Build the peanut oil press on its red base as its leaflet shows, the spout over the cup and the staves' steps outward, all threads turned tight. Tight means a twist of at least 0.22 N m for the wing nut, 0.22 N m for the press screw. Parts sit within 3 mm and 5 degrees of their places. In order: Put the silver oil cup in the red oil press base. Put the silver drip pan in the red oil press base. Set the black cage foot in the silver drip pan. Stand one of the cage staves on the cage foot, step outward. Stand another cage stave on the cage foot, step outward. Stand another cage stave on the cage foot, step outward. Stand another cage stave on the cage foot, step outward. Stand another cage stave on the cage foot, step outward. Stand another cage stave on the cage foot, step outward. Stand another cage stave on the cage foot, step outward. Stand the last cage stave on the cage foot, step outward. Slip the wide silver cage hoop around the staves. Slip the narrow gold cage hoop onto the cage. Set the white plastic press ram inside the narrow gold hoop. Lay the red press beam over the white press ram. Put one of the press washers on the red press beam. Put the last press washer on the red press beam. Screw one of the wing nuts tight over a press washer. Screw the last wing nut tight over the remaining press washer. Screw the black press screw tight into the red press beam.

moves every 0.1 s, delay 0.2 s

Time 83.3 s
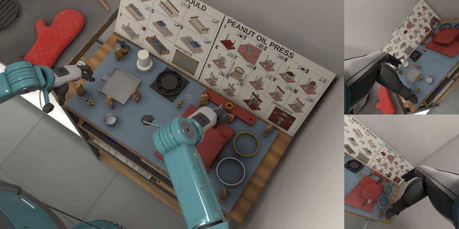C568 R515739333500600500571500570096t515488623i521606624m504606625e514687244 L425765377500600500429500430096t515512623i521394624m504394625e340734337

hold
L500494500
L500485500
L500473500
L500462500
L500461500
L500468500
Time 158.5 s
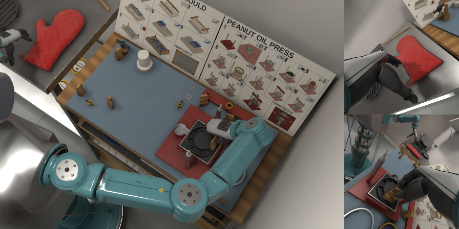C568 R532806352497600500420498559004t515537625i524556626m506557625e507747290 L353819445500600500458500409096t515512623i521394624m504394625e287805390

R500503500
R500504500
R500505500
R500505500
R500505500
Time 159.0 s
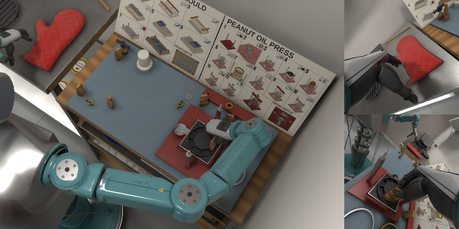C568 R532808352497600500420498559004t515537625i524556626m506557625e507748291 L353819445500600500458500409096t515512623i521394624m504394625e287805390

R500505500
R500505500
R500504500
hold
Rt501511497m499496499
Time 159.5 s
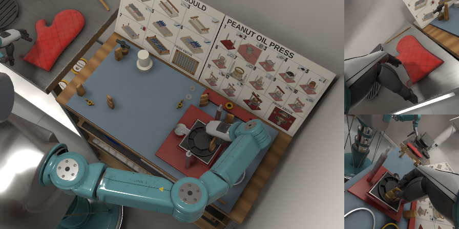C568 R532810352497600500420498559004t515537625i524556626m506557625e507748291 L353819445500600500458500409096t515512623i521394624m504394625e287805390

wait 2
R500500500499500500500t501505498i499497499m500498499
Rt501500500i501500500m501500500
R500499501t500499500i500501500m501501500
Rt500499500i500502500m500502500
R500497500t500498500i499502500m500503500
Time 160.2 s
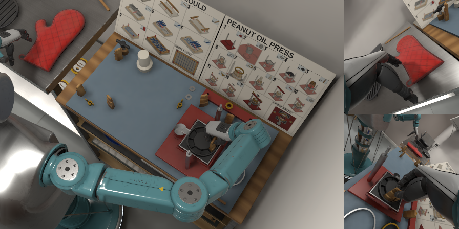C568 R532810352497600500420498559006t515536625i525557626m506558625e507748291 L353819445500600500458500409096t515512623i521394624m504394625e287805390

R500494500t500497500i500503500m500503500
R501486500500501500500t500494500i500507500m500506500
R502480501500502500500m500503500
R507480503500506500500t500497500i500503500
R512485505500510500500i500501499
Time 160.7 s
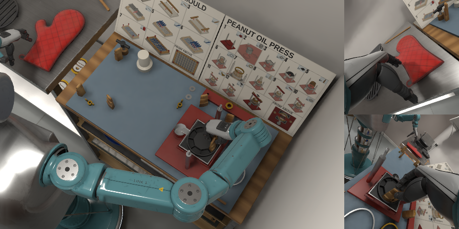C568 R532804352497600500420498560018t515530625i524563626m506564625e507747290 L353819445500600500458500409096t515512623i521394624m504394625e287805390

R521498508500517500500
R527509511500524500500
R529515515501528500500
R528517518501529499500
R523517521500530499500
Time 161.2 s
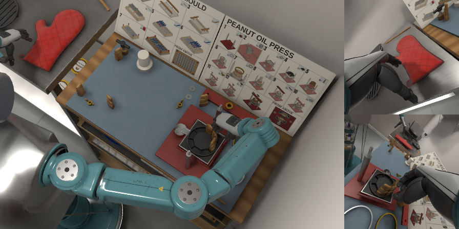C568 R541803356497600501441498581020t515529625i524564625m506564625e508747293 L353819445500600500458500409096t515512623i521394624m504394625e287805390

R516517525500530499500
R509517530500530499500
R503518533500530498500i500499500
R500516533500528498500e501498505
R498514531501524499500e501497509
